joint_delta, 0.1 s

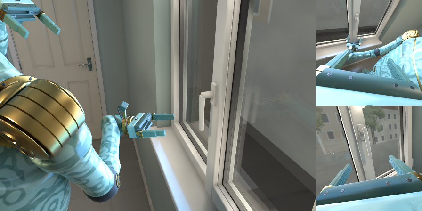R joints 24 -8 -36 74 30 141 22, 456 -211 1333, 26 -95 17, -96 -26 3, 110. L joints 78 38 -21 130 -102 109 -14, 271 95 1645, 11 -79 -60, -98 -20 8, 110. Torso joints 678. Camera -174 -586 1740, 76 49 -42, 53 -85 -3

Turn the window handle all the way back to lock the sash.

done
